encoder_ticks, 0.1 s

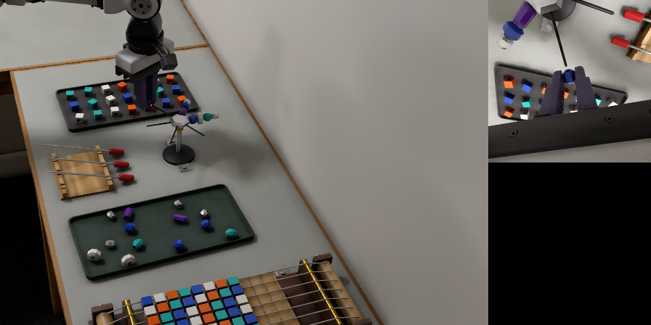R joints -61 89 90 94 91 89 37, 768 131 90, 0 0 -100, -94 -33 0, 16. Torso joints 641. Base. Camera 279 -969 930, 43 64 -64, 86 -50 7
1355,3063,3077,3116,3083,3065,2474,16,641,0,0,2048

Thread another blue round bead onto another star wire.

1354,3063,3076,3118,3083,3064,2474,0,641,0,0,2048
